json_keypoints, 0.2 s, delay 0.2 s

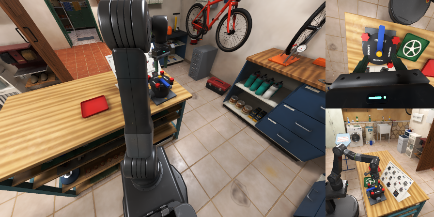R 532 -260 239, 0 0 -100, -42 91 0, 68. Base. Camera -95 -29 586, 62 -24 -74, -36 -93 0
{"arm": {"points": [532.4, -259.9, 358.6, 550.7, -299.8, 238.5, 513.7, -219.7, 238.7]}, "base": [0.0, 0.0, 0.000]}

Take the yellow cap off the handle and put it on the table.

{"arm": {"points": [555.5, -257.4, 340.4, 570.6, -283.2, 220.4, 540.0, -231.1, 220.5]}, "base": [0.1, 0.2, 0.000]}
